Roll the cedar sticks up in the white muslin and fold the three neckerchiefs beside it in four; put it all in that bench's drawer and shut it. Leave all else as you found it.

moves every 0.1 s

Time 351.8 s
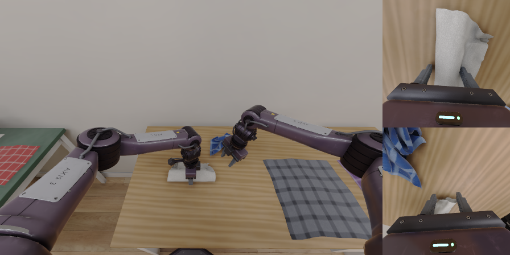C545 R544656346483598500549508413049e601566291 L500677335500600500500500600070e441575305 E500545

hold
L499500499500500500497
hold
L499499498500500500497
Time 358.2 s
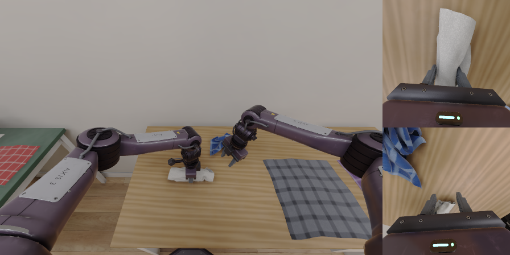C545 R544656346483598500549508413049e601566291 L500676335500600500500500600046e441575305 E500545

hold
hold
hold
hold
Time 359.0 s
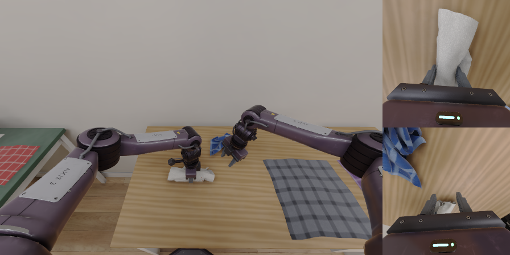C545 R544656346483598500549508413049e601566291 L500676335500600500500500600046e441575305 E500545

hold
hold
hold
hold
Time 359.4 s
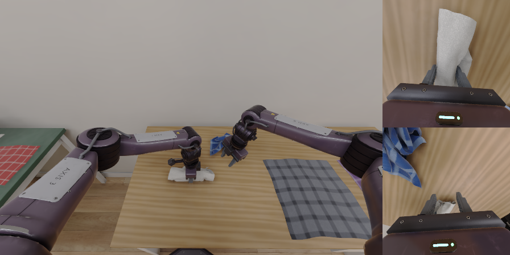C545 R544656346483598500549508413049e601566291 L500676335500600500500500600046e440575305 E500545

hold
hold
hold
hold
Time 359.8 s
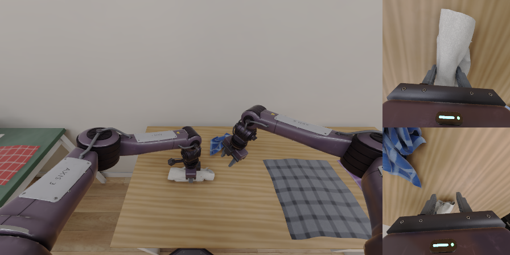C545 R544656346483598500549508413049e601566291 L500676335500600500500500600046e441575305 E500545

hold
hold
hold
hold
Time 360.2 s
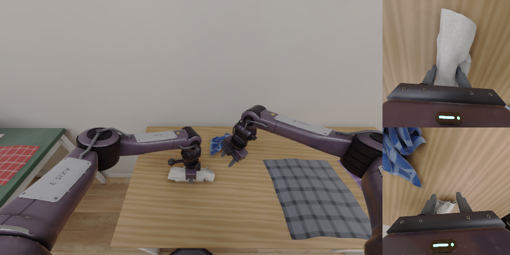C545 R544656346483598500549508413049e601566291 L500676335500600500500500600046e440575305 E500545

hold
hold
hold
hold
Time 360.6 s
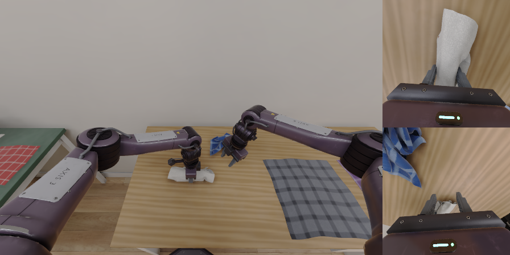C545 R544656346483598500549508413049e601566291 L500676335500600500500500600046e441575305 E500545

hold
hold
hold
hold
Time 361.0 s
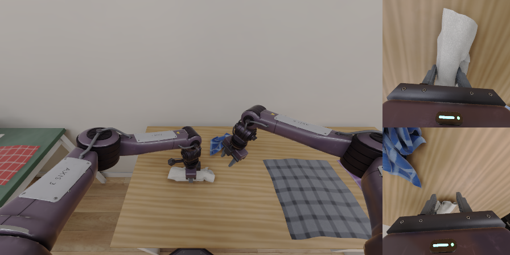C545 R544656346483598500549508413049e600566291 L500676335500600500500500600046e440575305 E500545

L498495498499500500500
L498489497498500500500
L498484497497500500500
L496482496496500500500
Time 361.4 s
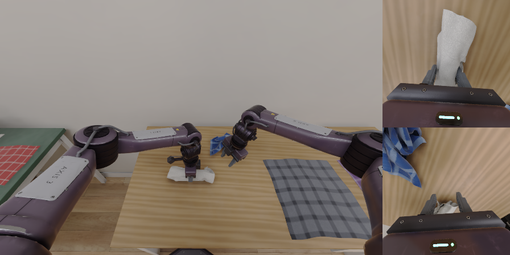C545 R544656346483598500549508413049e601566291 L500673334500600497500503600046e440573305 E500545

L493482492494500500500
L490484487492500499500e495487503
L487488484490500499500e495485503
L485490484489500500500e497488502
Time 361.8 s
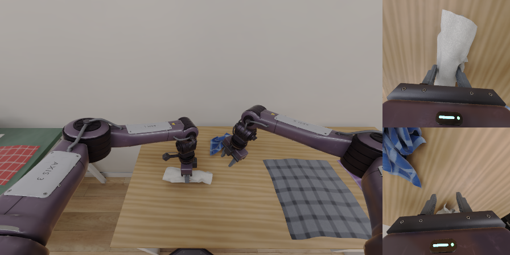C545 R544656346483598500549508413049e601566291 L495666329500599484500516599046e436568306 E500545

L485491483490500500500e497489502
L484492482490500500500e497489502
L483494481490500500500e497489502
L483496479490500500500e497491502
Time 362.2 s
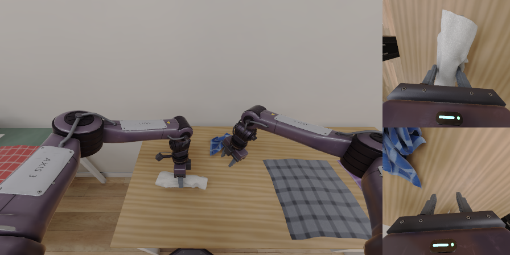C545 R544656346483598500549508413049e601566291 L488663321500595469500531595046e433563307 E500545

L483497478489500500500e497492500
L482497478489500500500e496493499
L481498478490500500500e495496500
L481499477490500500500e494500499
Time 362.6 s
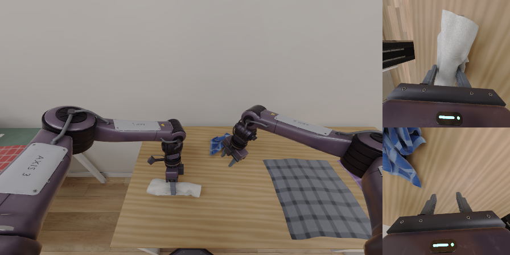C545 R544656346483598500549508413049e601566291 L480662312500589454500546589046e430559307 E500545

L481500476490500500500e494503499
L482500477490500500500e495503498
L486500482492500500500e498502499
L490499487495500500500e500500501
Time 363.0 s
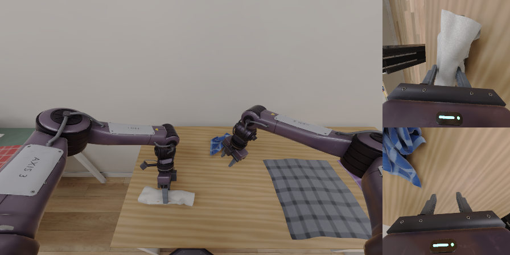C545 R544656346483598500549508413049e601566291 L474663303500582443500557582046e426560306 E500545

L495499493497500500500e503500501
hold
hold
hold
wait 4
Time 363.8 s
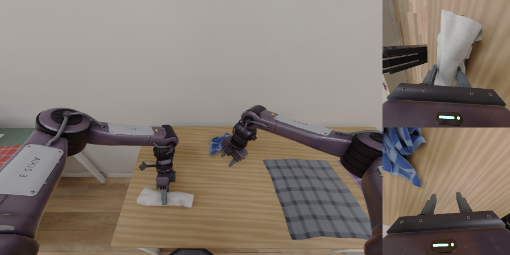C545 R544656346483598500549508413049e601566291 L473663302500581441500559581046e426560306 E500545

hold
hold
hold
hold
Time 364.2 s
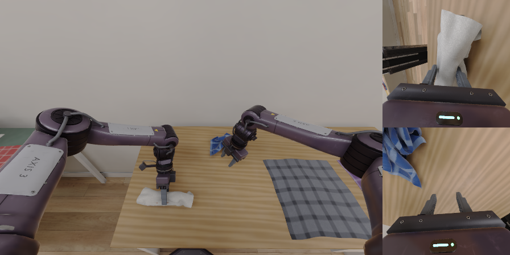C545 R544656346483598500549508413049e601566291 L473663302500581441500559581046e426560306 E500545

hold
hold
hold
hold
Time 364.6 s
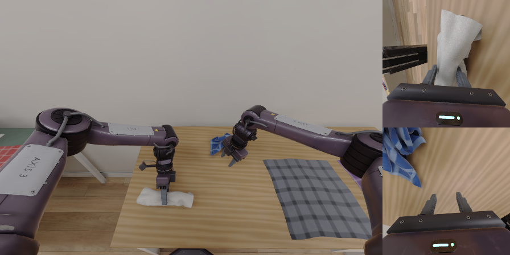C545 R544656346483598500549508413049e601566291 L473663302500581441500559581046e426560306 E500545

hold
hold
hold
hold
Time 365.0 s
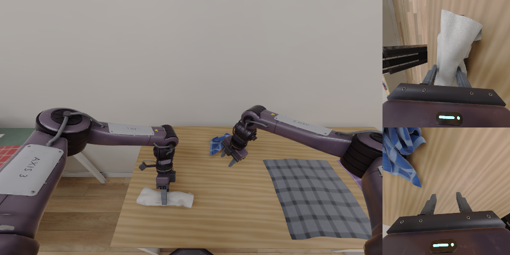C545 R544656346483598500549508413049e601566291 L473663302500581441500559581046e426560306 E500545

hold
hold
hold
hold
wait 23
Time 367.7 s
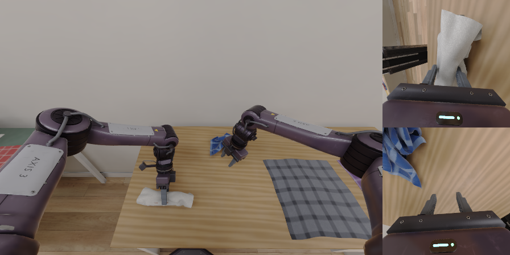C545 R544656346483598500549508413049e601566291 L473663302500581441500559581046e426560306 E500545

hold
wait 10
L499502503
L499506508
L499509513501500500500
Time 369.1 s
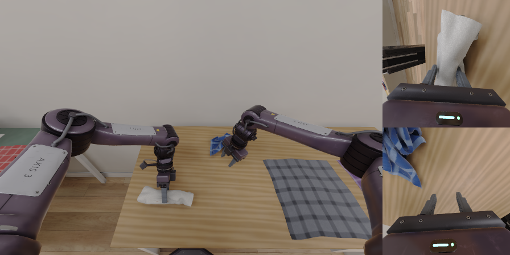C545 R544656346483598500549508413049e601566291 L473664305500581441500559581046e428561306 E500545

L499511517503500500500
L500511519504500500500
L499510519504500500500
L499508517506500500500
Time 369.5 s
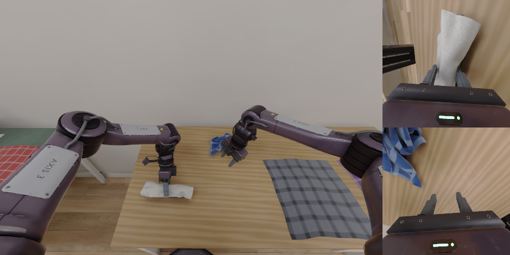C545 R544656346483598500549508413049e601566291 L473669313500583445500555583046e434563307 E500545

L499507513508500500500
L499505509509500500500
L499503506509500500500
L499502506509500500500
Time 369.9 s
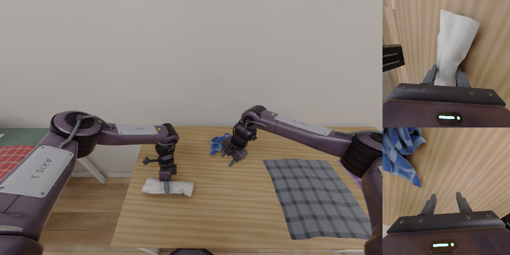C545 R544656346483598500549508413049e601566291 L473672318500590456500544590046e431563306 E500545

L499501506509500500500
L499501506509500500500
L500502506509500500500
L499502505508500500500
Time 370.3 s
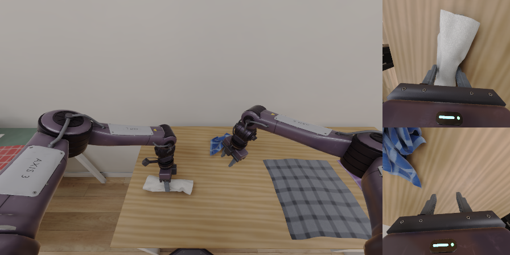C545 R544656346483598500549508413049e601566291 L473673321500595468500532595046e426562306 E500545

L499502504508500500500
L499502504507500500500
L500501504507500500500
L499501504507500500500e498496500
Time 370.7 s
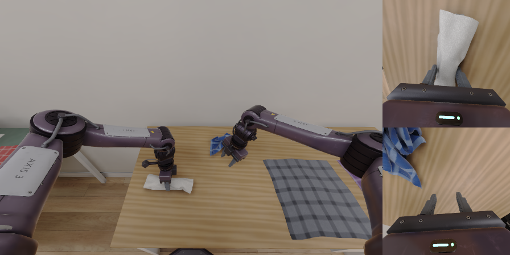C545 R544656346483598500549508413049e601566291 L473674324500598481500519598046e423561305 E500545

L499501504507500500500
L499501505507500500500
L499502504507500500500
L499502503507500500500
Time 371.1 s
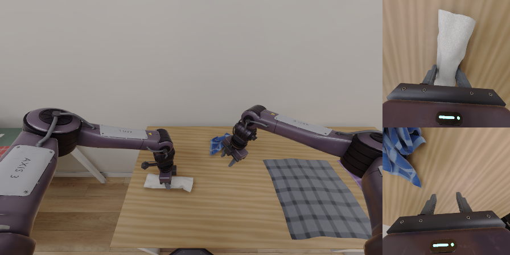C545 R544656346483598500549508413049e601566291 L473675327500600491500509600046e421559305 E500545

L500502503507500500500
L499502503506500500500
L499502503505500500500
L499502502503500500500
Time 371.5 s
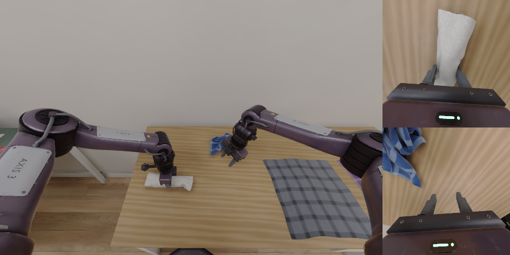C545 R544656346483598500549508413049e601566291 L473675328500600500500500600046e420559304 E500545

hold
hold
hold
hold
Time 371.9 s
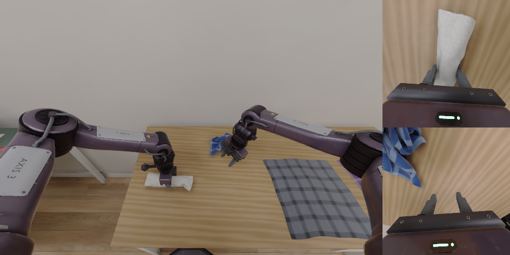C545 R544656346483598500549508413049e601566291 L473675328500600500500500600046e420559304 E500545

hold
hold
hold
hold
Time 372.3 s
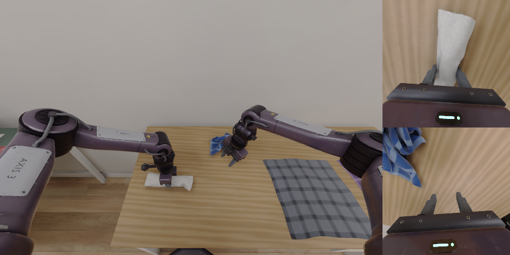C545 R544656346483598500549508413049e601566291 L473675328500600500500500600046e420559304 E500545

hold
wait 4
L499501499500500500510
L499500499500500500508
hold
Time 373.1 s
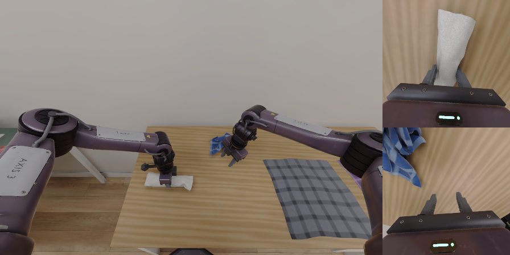C545 R544656346483598500549508413049e601566291 L473675328500600500500500600046e420559304 E500545

L499500498500500500514
hold
hold
L500498499
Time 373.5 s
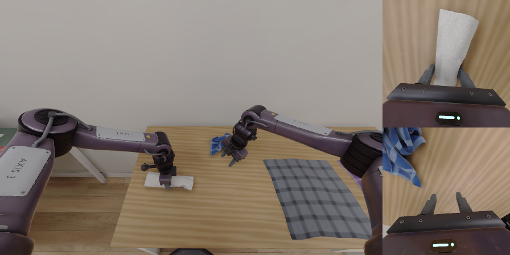C545 R544656346483598500549508413049e601566291 L473675328500600500500500600060e419559304 E500545

L500499499500500500504
hold
hold
L499499499
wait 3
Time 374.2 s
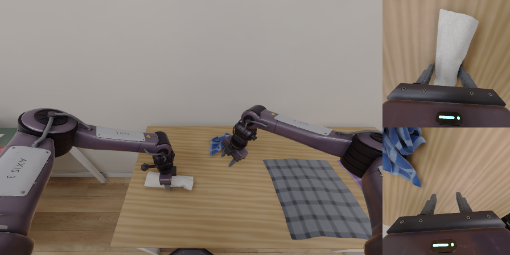C545 R544656346483598500549508413049e601566291 L473675328500600500500500600064e419559304 E500545

L500494499
L499487499
L498478499501501500500
L494472500501502499497
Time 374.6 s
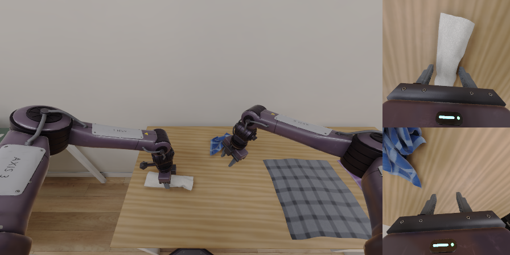C545 R544656346483598500549508413049e601566291 L472670328500600500501500600064e417556303 E500545

L482473503500506497500
L469478505500510496500e471482486
L461484506501513495500e468482482
L458487506501514494500e466487478
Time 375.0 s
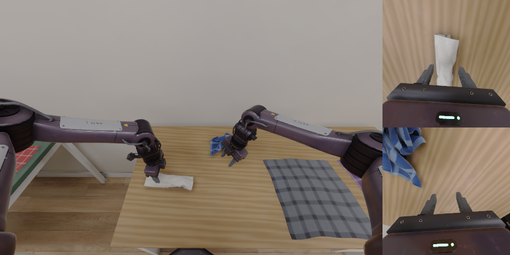C545 R544656346483598500549508413049e601566291 L461660331505600501515498599061e405548297 E500545

L460488506501514494497e466498476
L465489505501512495500e472502478
L474492503500509497497
L485495502500505498500
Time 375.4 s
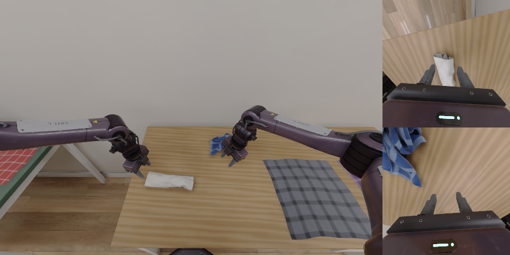C545 R545657346483599500549508413049e601566291 L446656333513599500532496595055e393547288 E500545

L494497501500502499497
L499499499
L500500499500500501497
hold
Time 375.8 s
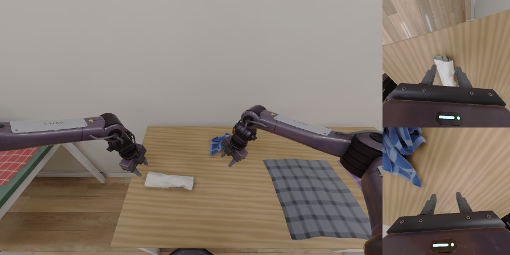C545 R544656346483599500549508413049e601566291 L444655334514599500534496594049e391546287 E500545

L500499498500500500497
hold
L501499499501500500497
hold
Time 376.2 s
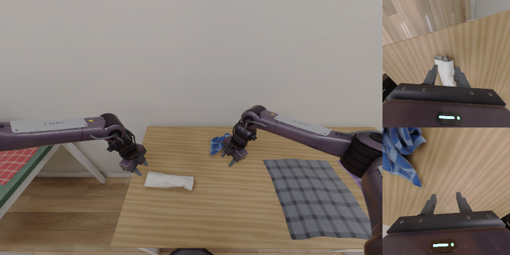C545 R544656346483599500549508413049e601566291 L444655334514599500534495594043e391546287 E500545

L500499499500500500497
hold
L500499499500500500497
B500497500
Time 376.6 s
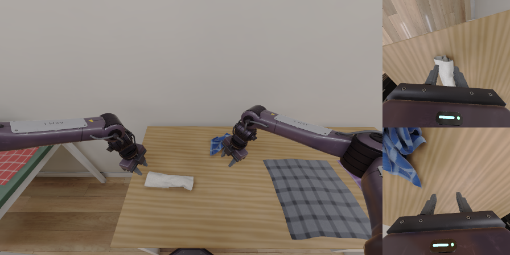C545 R544656346483599500549508413049e601566291 L444655334514599500534495594037e391546287 E500545

L500500499500500500497 B500491500
B499484500
B499478500
L504498498 B499471501
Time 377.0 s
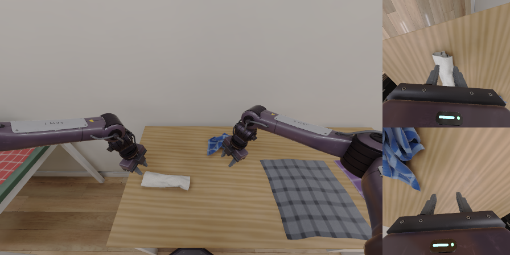C545 R545656346483599500549508413049e604566291 L445656334514599500534495594034e394546287 E500545

B499465501
B499460501
B499455500
B499450501
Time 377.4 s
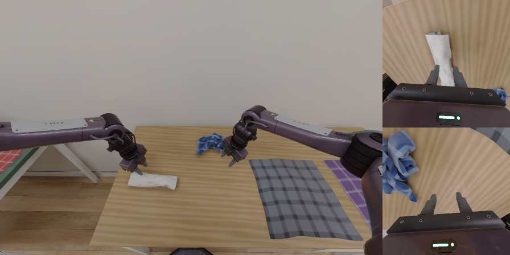C545 R545656346483599500549508413049e602566291 L444655334514599500534495594034e392546287 E500545

B498446501
B498442501
B498440501
B498437501
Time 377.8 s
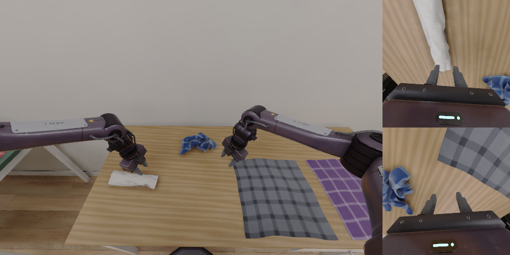C545 R545656346483599500549508413049e601566291 L444655334514599500534495594034e391546287 E500545

B498435501
B498434501
B498434501
B498435501
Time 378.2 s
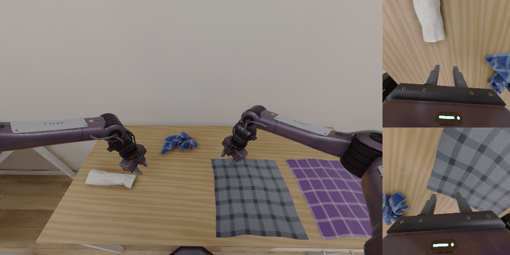C545 R544656346483599500549508413049e601566291 L444655334514599500534495594034e391546287 E500545

B498436501
B498437501
B498440501
B498443501
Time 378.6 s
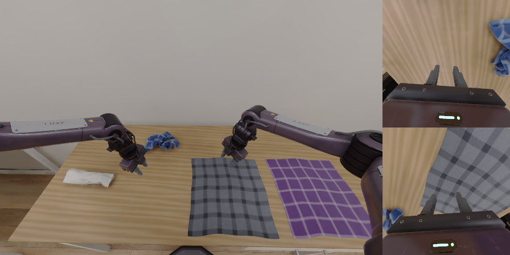C545 R544657346483598500549508413049e601566291 L444655334514599500534495594034e391546287 E500545

B499446501
B499450501
B499455501
B498461501
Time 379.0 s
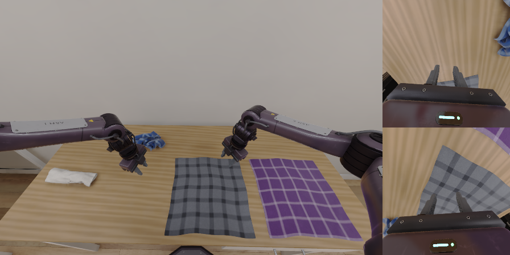C545 R544657346483598500549508413049e600566291 L444655334514599500534495594034e390546287 E500545

B499466501
B499472500
B499479500
B499485500
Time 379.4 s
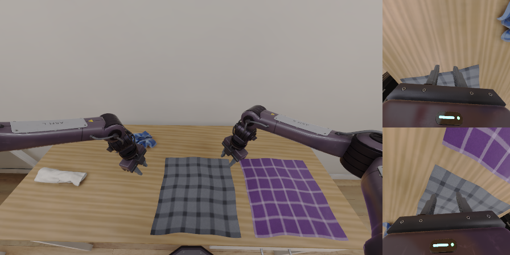C545 R544657346482598500549508413049e600566291 L444655334513599500534495594034e390546287 E500545

B500491501
hold
hold
hold
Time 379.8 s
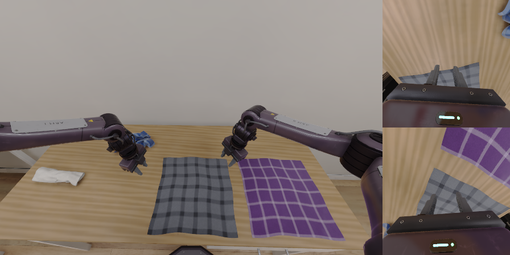C545 R544657346483598500549508413049e600566291 L444655334514599500534495594034e391546287 E500545

hold
hold
hold
B497500499
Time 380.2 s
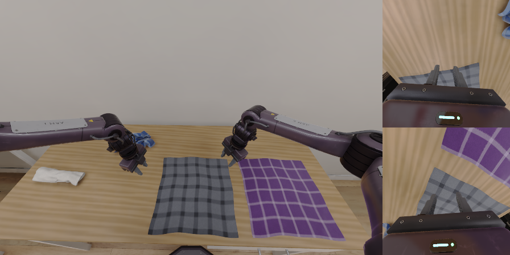C545 R544656346483599500549508413049e601566291 L444655334514599500534495594034e391546287 E500545

B487498497
B474495494
B468494493
B474496494
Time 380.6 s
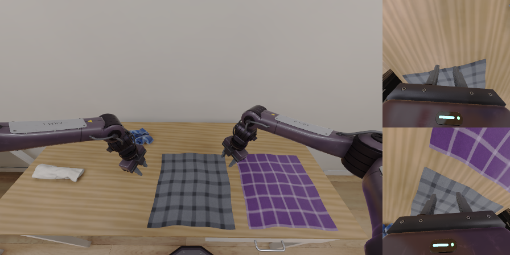C546 R545656345483599500549508413049e602566289 L444655332514599500534495594034e391546285 E500545

hold
hold
hold
hold
